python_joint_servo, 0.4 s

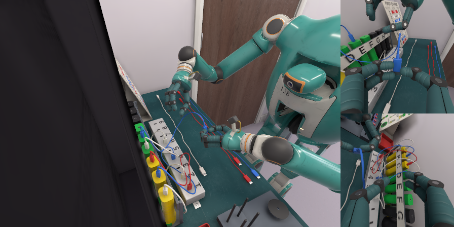R joints 38 30 3 105 62 -77 12, 570 -167 242, 58 64 -50, 69 -5 73, 32, tips 0 -25 146, 12 24 147, -12 24 147. L joints 39 17 -24 96 69 -54 46, 503 -81 169, 29 -89 -34, -96 -27 -12, 9, tips 0 14 130, 12 -14 130, -12 -12 131. Torso joints 484. Base. Camera 808 253 633, -34 -68 -65, -88 47 -4
right.servo_j([0.664, 0.528, 0.044, 1.827, 1.082, -1.342, 0.203])
right.gripper.move(0.032)
right.move_thumb(0.000, -0.025, 0.146)
right.move_index(0.012, 0.024, 0.147)
right.move_middle(-0.012, 0.024, 0.147)
left.servo_j([0.680, 0.291, -0.421, 1.677, 1.196, -0.949, 0.809])
left.gripper.move(0.009)
left.move_thumb(0.000, 0.014, 0.130)
left.move_index(0.012, -0.014, 0.130)
left.move_middle(-0.012, -0.012, 0.131)
torso.move(0.484)
base.move(0.000, 0.000, 0.000)

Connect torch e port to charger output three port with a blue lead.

right.servo_j([0.691, 0.675, -0.109, 1.995, 1.017, -1.451, -0.005])
right.move_middle(-0.012, 0.025, 0.147)
left.servo_j([0.651, 0.198, -0.395, 1.561, 1.322, -0.834, 0.634])
left.gripper.move(0.000)
left.move_thumb(0.000, 0.006, 0.125)
left.move_index(0.012, -0.007, 0.126)
left.move_middle(-0.012, -0.004, 0.126)
